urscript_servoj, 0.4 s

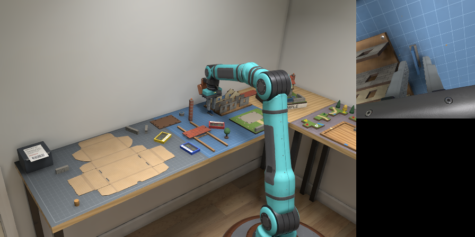R joints 16 15 94 0 71 -12, 764 -206 46, 0 0 -100, 8 100 0, 25. Base. Camera -553 1078 942, 69 -55 -47, -61 -79 3
servoj([0.2855, 0.2554, 1.6379, 0.0008, 1.2406, -0.2033])
rq_move(197)
set_base([0.000, 0.000, 0.0000])

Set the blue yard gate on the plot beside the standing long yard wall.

servoj([0.2867, 0.2623, 1.6673, 0.0007, 1.2043, -0.2043])
set_base([0.000, 0.000, 0.0001])
